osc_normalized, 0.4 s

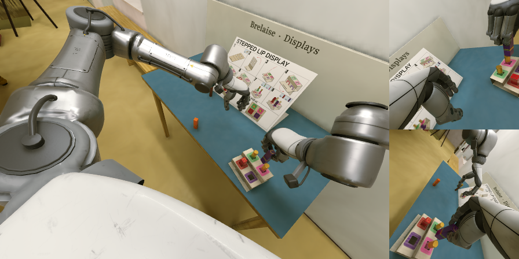R 441 -83 199, 17 -11 -98, 68 74 3, 15, tips 16 36 134, 24 67 136, 6 67 136, -11 61 131. L 591 100 193, 0 0 -100, -58 81 0, 38, tips 14 -24 134, 25 -78 135, 6 -77 135, -12 -78 132. Base. Camera 120 35 647, 51 28 -81, 48 -88 0

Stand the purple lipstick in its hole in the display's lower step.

[-0.206, 0.030, -0.410, -0.007, -0.002, 0.152, 1.00, 0.000, 0.000, 0.000, 0.000, 0.000, 0.000, 0.000, 0.000, 0.000, 0.000, 0.000, 0.000, -0.001, 0.002, 0.000, 0.000, 0.000, 0.000, 0.27, 0.000, 0.000, 0.000, 0.000, 0.000, 0.000, 0.000, 0.000, 0.000, 0.000, 0.000, 0.000, 0.000, 0.000, 0.000]
